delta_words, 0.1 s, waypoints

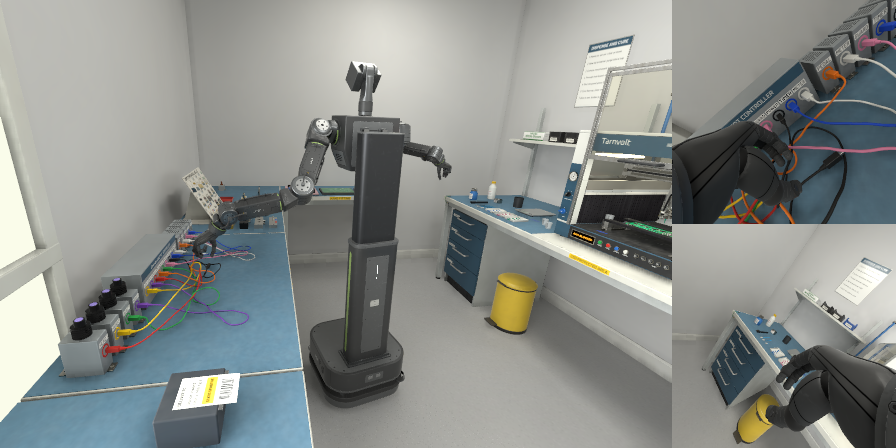R 635 291 1882, 17 95 25, 75 -29 59, 28, tips 13 19 104, 20 60 105, 5 60 105, -8 34 56, -18 32 50. L -482 514 1150, -1 100 8, 99 0 15, 26, tips 13 -20 104, 20 -59 106, 5 -59 105, -8 -34 56, -18 -33 50. Base. Camera 1394, 1 31 95, 100 -4 0

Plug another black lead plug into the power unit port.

R right 1 tipaway 0 open 1t500500500i500500500m501501500r500501499l500500500 L left 1 down 14 away 12 close 8t501493498i500505499m500504498r500500499 B500500500
